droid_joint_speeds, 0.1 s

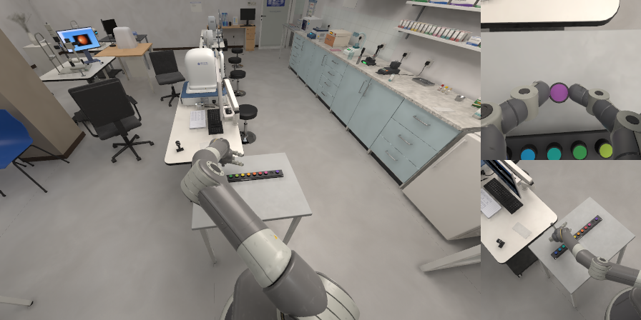R joints -53 72 -46 71 49 33 72, 797 323 87, 51 3 -86, 11 -99 4, 20, tips 0 -24 175, 30 107 170, 0 18 178, -30 107 170. Torso joints 827. Camera 20 163 898, 70 5 -72, 8 -100 0

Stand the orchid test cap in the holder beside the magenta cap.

[-0.12, 0.09, -0.36, 0.28, -0.03, 0.12, 0.62, 0.97, 0.000, 0.000, 0.000, 0.000, -0.045, 0.029, 0.000, 0.000, 0.000, 0.000, -0.033, 0.012, 0.000]
